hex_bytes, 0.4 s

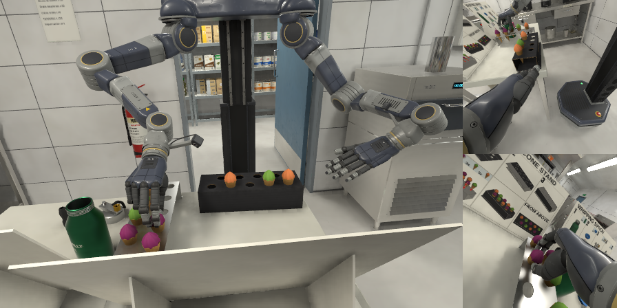R -181 343 448, 0 92 -38, 0 -38 -92, 28, tips 15 25 124, 23 68 125, 6 67 125, -10 40 64, -21 39 58. L 367 378 710, -17 89 43, 95 3 31, 28, tips 55 -104 74, 26 -141 100, 5 -154 102, -17 -145 97, -40 -123 85. Base. Camera 434, -2 40 92, 100 4 0

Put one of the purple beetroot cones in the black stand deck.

7FB8976A2800800800DE37FB80C8028008008008008008008017FF7D180180D7EA800800800800800800B47800800800800800800800800800800800800800800800800800800
